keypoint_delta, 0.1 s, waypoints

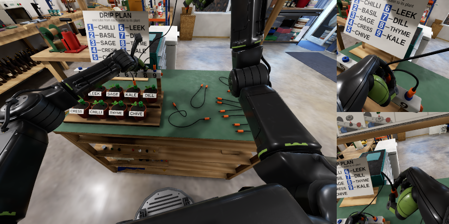R 61 48 570, -67 68 30, 36 -5 93, 1, tips 17 35 106, 19 56 108, 6 45 63, -10 43 56, -22 42 51. L -124 300 606, 54 67 51, 66 5 -75, 0, tips 18 -39 105, 20 -49 107, 6 -45 63, -11 -43 56, -22 -41 51. Base. Camera 494, 0 74 67, 100 0 0

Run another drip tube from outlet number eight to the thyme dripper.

R499500500501499503498500495t501508497i501493496m500500500r501500500l501499501 L497492499500501501500500501t500491496i501509494m500500500r500500500l500500500 B500500500
